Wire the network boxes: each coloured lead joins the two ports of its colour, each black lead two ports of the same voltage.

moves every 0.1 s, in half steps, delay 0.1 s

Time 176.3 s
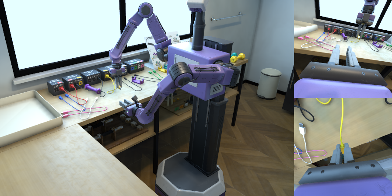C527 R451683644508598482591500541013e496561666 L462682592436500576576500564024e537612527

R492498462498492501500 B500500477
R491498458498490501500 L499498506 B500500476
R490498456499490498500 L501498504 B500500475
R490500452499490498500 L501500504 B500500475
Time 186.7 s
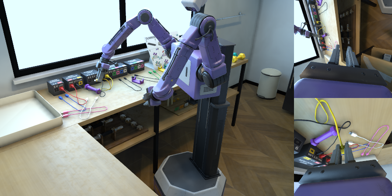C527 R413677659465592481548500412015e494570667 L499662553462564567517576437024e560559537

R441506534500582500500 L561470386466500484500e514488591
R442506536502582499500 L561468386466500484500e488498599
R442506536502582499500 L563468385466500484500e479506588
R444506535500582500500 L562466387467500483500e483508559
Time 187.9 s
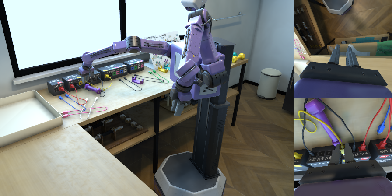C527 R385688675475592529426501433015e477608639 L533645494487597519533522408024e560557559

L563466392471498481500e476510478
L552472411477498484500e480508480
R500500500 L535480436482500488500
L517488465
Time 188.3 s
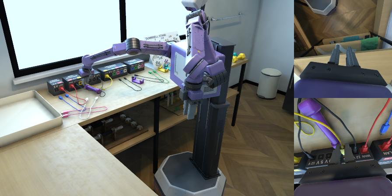C527 R385690676474592530425500434015e476611640 L544639477497600504535504406024e556558554

hold
L502498496498500497500
hold
hold
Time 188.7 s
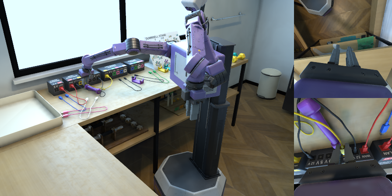C527 R385691676474592530425500434015e476611641 L545638474500600500535500406024e555559553

R493508504500502500500
R485518510
R478524517
R474524519500502500500
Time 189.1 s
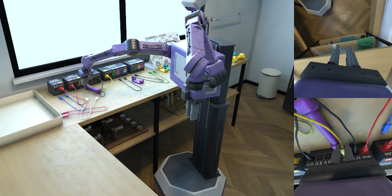C527 R383692677474592530425500434015e475613642 L545638474500600500535500406024e555559553

R478516521
R480508520
R481500522
R479500523501500502500
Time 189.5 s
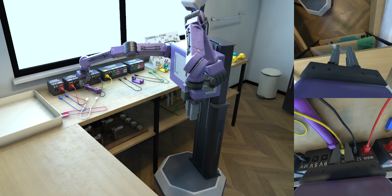C527 R379695680475592530424500435015e472619648 L545638474500600500535500406024e555559553

R479500526502500503500
R477500527505500504500
R480500525
hold
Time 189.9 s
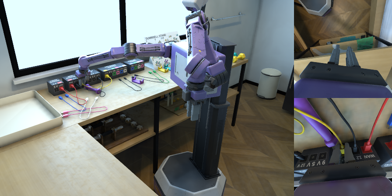C527 R377695682475592530424501435015e471622653 L546639473500600501535500406024e555559553

R490500514 L493498504
R496500508501500504500
R499500503499500503500
R504500499498500501500 L496498505
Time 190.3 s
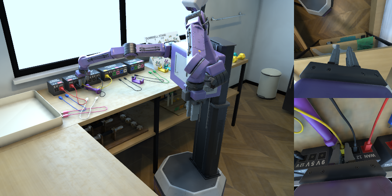C527 R377695683474592530424500435015e471622654 L545638473500600500535500406024e555559553

R504500499
R504500499
R503500498 L504500499
hold
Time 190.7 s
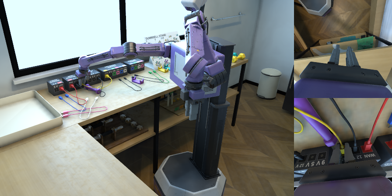C527 R377695683474592530424499435015e471621652 L545638474500600500535500406024e555559553

hold
R503500498501500497510
hold
R503498498
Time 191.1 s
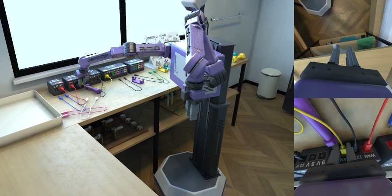C527 R377695683474592530424500435025e471621652 L545638474500600500535500406024e555559553

hold
R502496499
R504486495
R509472492
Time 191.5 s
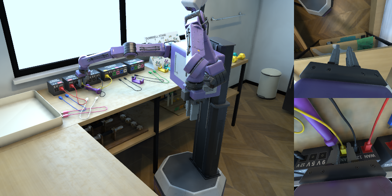C527 R378695682475592530424501435025e471621652 L545638474500600500535500406024e555559553

R524452494497500499500
R544440502496502498500
R569450524494502494500
R589472549490504492500e526422478
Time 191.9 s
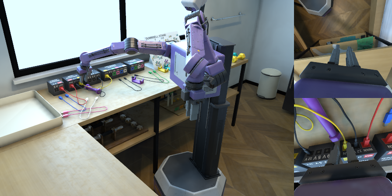C527 R382687682475593529424500435025e473613648 L545638474500600500535500406024e555559553

R602492567488504489500e524428496
R603498573488504489500 L499498503
R603500573488504489500
R605500572488504489500
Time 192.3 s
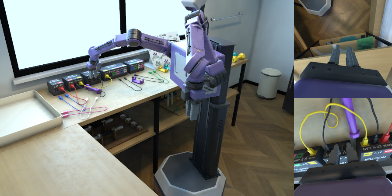C527 R399684693481595523423500436025e478599646 L545638474500600500535500406024e555559553

R605498572486504490500
R604498571486504490500e517452544
R604498571488504489500
R602498572488504489500
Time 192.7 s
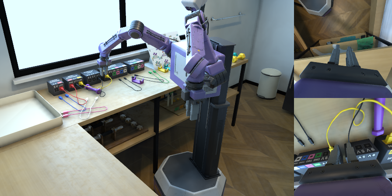C527 R417684706487598515421499438025e481588653 L545638474500600500535500406024e555559553

R602496572488504489500
R601500570486504490500
R595516565489504490500
R582532556489504490500e500498555
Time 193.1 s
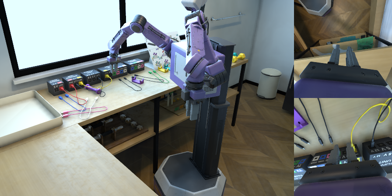C527 R435684719493599508420499440025e484581663 L545638474500600500535500406024e555559553

R554542539
R526542519
R508528504
hold
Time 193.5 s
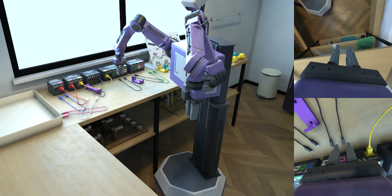C527 R444691726497600504419500441025e483582671 L545638474500600500535500406024e555559553

R500502500
hold
hold
R500512500
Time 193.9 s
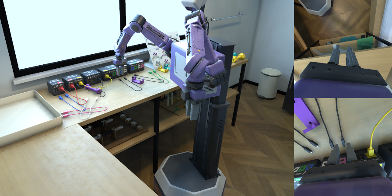C527 R444692726497600505419500441025e483582671 L545638474500600500535500406024e555559553

R500524500
R500540500
R500550500
R500548500
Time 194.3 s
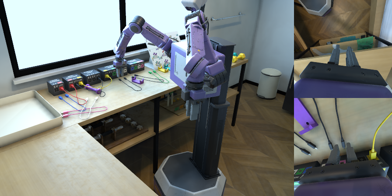C527 R444696726497600505419500441025e482584672 L545638474500600500535500406024e555559553

R500540500
R500522500
hold
hold
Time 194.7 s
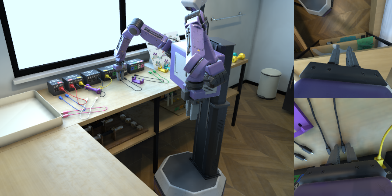C527 R444703726497600505419500441025e479588675 L545638474500600500535500406024e555559553

R500500500
R500500500500502500475
hold
hold
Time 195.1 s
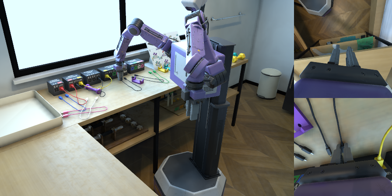C527 R444703726497600505419500442011e479588675 L545638474500600500535500406024e555559553

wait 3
R500482500
R500462500
R500424500e521462474
R499398496e532450465
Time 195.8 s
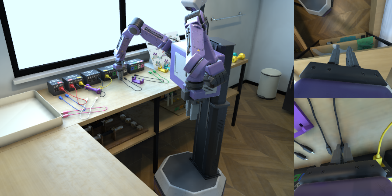C527 R443700726497600505419500442011e480587674 L545638474500600500535500406024e555559553

R486380485500498500500e535450455
R467386471
R440416453499496498500
R415450436499494498500
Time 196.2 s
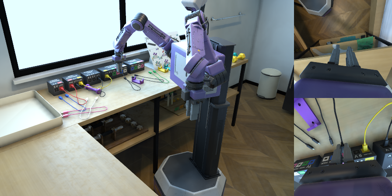C527 R441682723496600505419500441011e486578667 L545638474500600500535500406024e555559553

R399480423500494500500
R391496418500494500500e474536467
R392500415501494502500e470544472
R392500415498494501500e468550480
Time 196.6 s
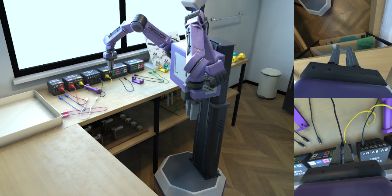C527 R426675711497600505421501439011e484581661 L545638474500600500535500406024e555559553

R393502417499494503500
R395506420499494503500
R410530432
R428556449500496500500
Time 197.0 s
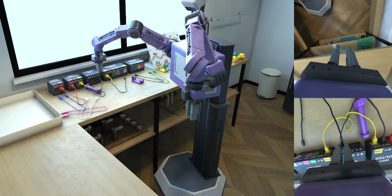C527 R407675696497600505423501436011e479590658 L545638474500600500535500406024e555559553

R456582474
R475590495
R484572515499500503500
R484546523
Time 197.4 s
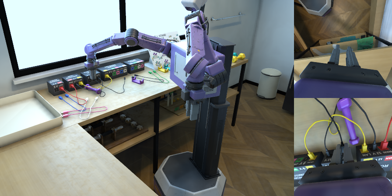C527 R397687689497600505424501435011e473603660 L545638474500600500535500406024e555559553

R487518520
hold
hold
hold
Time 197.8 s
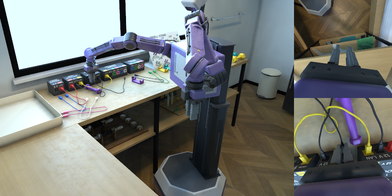C527 R395693692496600505424500435011e471608663 L545638474500600500535500406024e555559553

R495500503
R491502508
R484502515
R481502522
R480500525501500502500
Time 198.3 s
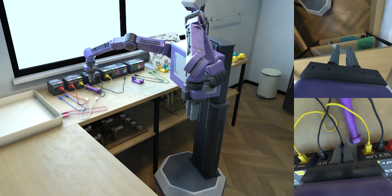C527 R394693693496600505424500435011e471610665 L545638474500600500535500406024e555559553

R479502526503500505500
R481502522
R486502519 L495498503
R490502514
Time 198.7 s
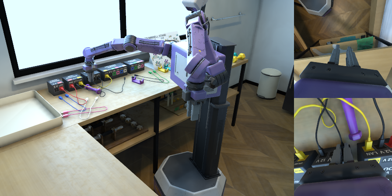C527 R392693695497600504425500434011e470615669 L546638473500600500535500406024e555559553

R496500508502500503500
R499500503501500502500 L494498506
R502500499
R503500498500500500500
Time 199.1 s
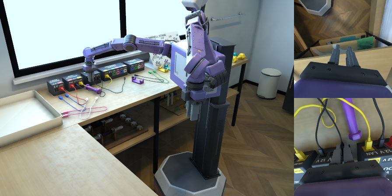C527 R392693695496600504425500434011e470613668 L545638474500600500535500406024e555559553

R503500498
R502500496 L502500499
hold
hold
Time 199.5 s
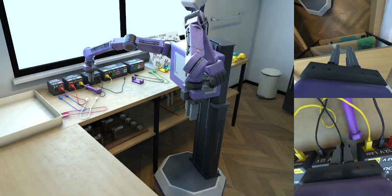C527 R392693695496600504425500434011e470612668 L545638474500600500535500406024e555559553

R503500498500500500510 L502500499
hold
hold
hold
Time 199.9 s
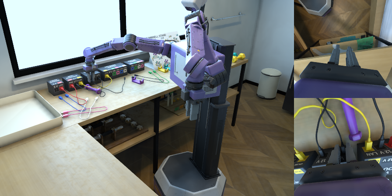C527 R392693695496600504425500434021e470612667 L545638474500600500535500406024e555559553

R502498499
R504486495
R509470492e503474483
R526450495500506500500e512450471
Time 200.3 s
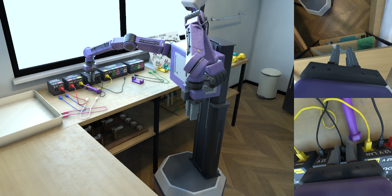C527 R393692694496600504425500434021e470611667 L545638474500600500535500406024e555559553

R548442504500510500500
R574454528500520500500
R593476551499526498505
R604494568499532498500
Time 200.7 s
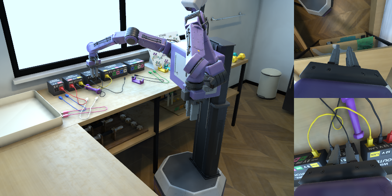C527 R401684696496600504420499440024e474600661 L545638474500600500535500406024e555559553

R606500574501534497500
R606500574501534497500e522456500
R605500572501534497500e519464504
R605500572500534500500e518466510
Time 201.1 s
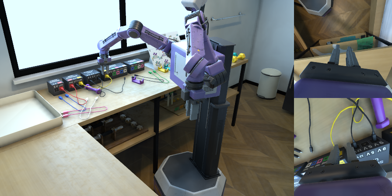C527 R420683710497600505409500458026e479589661 L545638474500600500535500406024e555559553

R605500572500534500500
R606500574502534499500
R605504572501532497500
R598518565501530497500
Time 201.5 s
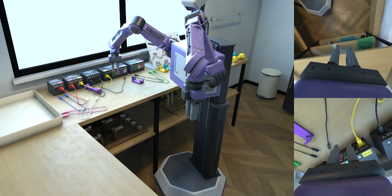C527 R438683723498600505403499477026e482583664 L545638474500600500535500406024e555559553

R585534557499526498500e501502535
R557544539500518500500e493514529
R530544521
R510528508
